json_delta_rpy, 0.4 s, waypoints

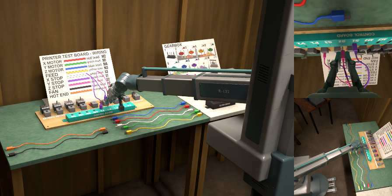R 852 302 886, 70 3 -71, -2 100 2, 11. Base. Camera -798 1046 1691, 79 -47 -40, -49 -87 4

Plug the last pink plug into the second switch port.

{"arm": {"position": {"x": 0.1, "y": 0.8, "z": -13.0}, "rotation": {"roll": 0.4, "pitch": -0.4, "yaw": 0.0}, "grip": 0.00}, "base": {"forward": -0.1, "left": 0.0, "turn_left": 0.0}}
